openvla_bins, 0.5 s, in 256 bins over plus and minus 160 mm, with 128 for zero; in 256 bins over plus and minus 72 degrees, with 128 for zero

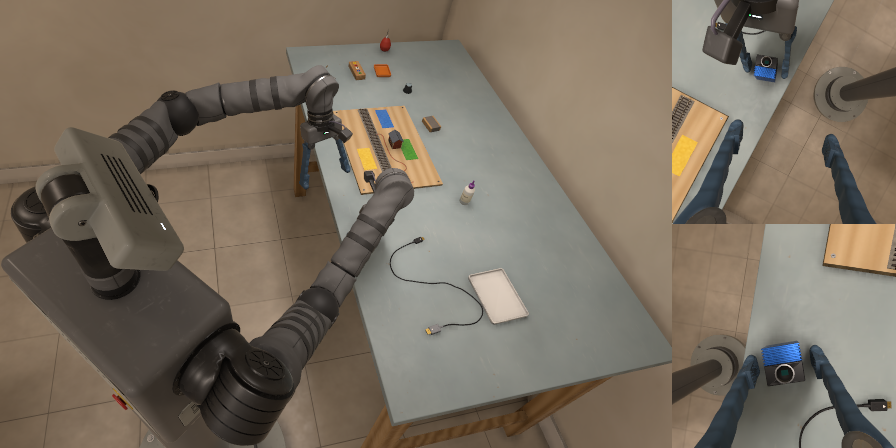R 83 19 1307, -22 41 88, 85 -37 38, 76. L -29 -133 1248, 5 77 64, -85 37 -38, 117. Camera 1060, 9 -61 -79

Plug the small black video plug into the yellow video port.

154 109 95 126 142 146 75 141 138 128 128 128 128 173
